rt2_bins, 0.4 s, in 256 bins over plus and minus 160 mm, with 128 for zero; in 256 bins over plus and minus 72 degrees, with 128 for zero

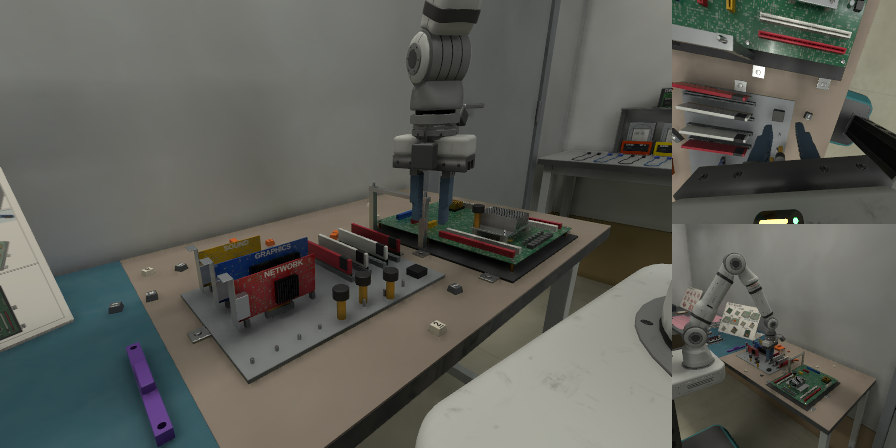R 444 -126 106, 0 -1 -100, -93 -37 0, 32. Base. Camera 83 274 268, 81 -50 -32, -54 -84 -3

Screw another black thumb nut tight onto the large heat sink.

0 114 190 121 128 128 190 182 128 128 128
